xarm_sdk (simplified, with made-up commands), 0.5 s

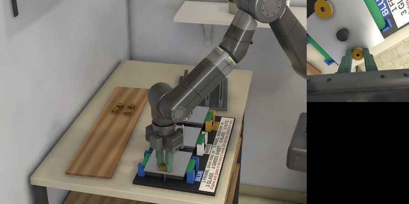R 493 359 70, 0 0 -100, -93 37 0, 24. Base. Camera 17 1526 948, 35 -81 -47, -92 -39 -2
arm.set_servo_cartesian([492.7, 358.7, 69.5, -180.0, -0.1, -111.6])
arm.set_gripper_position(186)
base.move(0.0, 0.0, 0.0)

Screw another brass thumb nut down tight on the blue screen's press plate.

arm.set_servo_cartesian([493.5, 359.6, 69.5, -180.1, -0.1, -174.8])
arm.set_gripper_position(4)
base.move(0.0, 0.1, 0.0)
